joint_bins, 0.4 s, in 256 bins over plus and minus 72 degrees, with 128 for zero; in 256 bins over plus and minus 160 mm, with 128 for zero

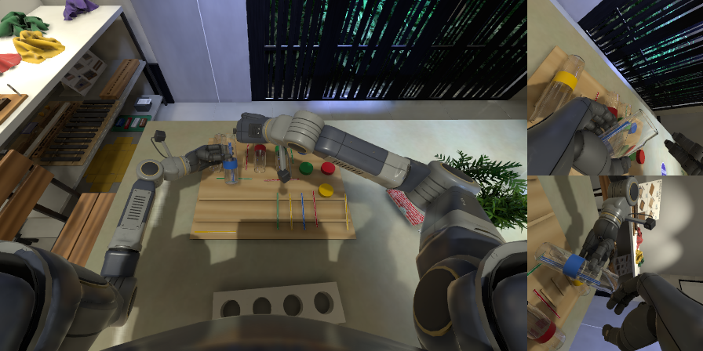R joints 30 63 -83 102 39 -48 -28, 538 35 219, 71 1 -70, 3 100 4, 21, tips 15 29 125, 24 65 126, 7 65 125, -10 40 64, -21 39 59. L joints 67 25 -69 83 89 -56 39, 526 114 147, 5 -100 -2, -87 -5 50, 40, tips 15 -19 124, 21 -74 125, 4 -74 125, -12 -75 121, -28 -88 110. Torso joints 572. Base. Head 0 57. Camera 103 0 669, 54 0 -84, 0 -100 0

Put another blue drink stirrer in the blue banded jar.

160 127 118 137 176 117 108 57 128 128 128 128 128 128 128 128 128 128 128 129 128 128 128 119 125 123 132 119 141 137 67 128 128 128 128 128 128 128 128 128 128 128 128 128 128 128 128 128 128 128 128 128
